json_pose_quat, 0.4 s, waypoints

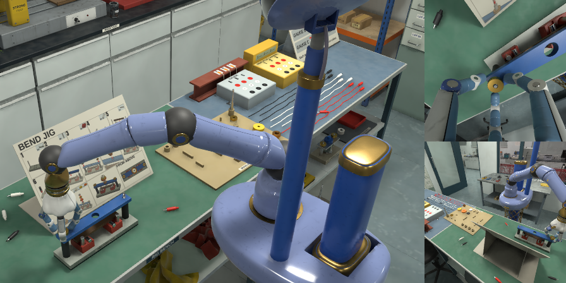R 445 480 123, 3 0 -100, -90 -44 -3, 38, tips 0 -27 147, 23 13 146, -24 13 147. Base. Camera -542 1064 1218, 51 -63 -58, -75 -66 5
{"arm": {"position": [0.445, 0.480, 0.123], "rotation": [0.009, -0.848, 0.530, -0.015], "gripper": 0.038, "thumb": [0.000, -0.027, 0.147], "index": [0.023, 0.013, 0.146], "middle": [-0.024, 0.013, 0.147]}, "base": [0.000, 0.000, 0.000]}

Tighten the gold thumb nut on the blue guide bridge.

{"arm": {"position": [0.444, 0.479, 0.122], "rotation": [0.009, -0.847, 0.531, -0.015], "gripper": 0.027, "thumb": [0.000, -0.021, 0.147], "index": [0.019, 0.011, 0.146], "middle": [-0.019, 0.010, 0.147]}}
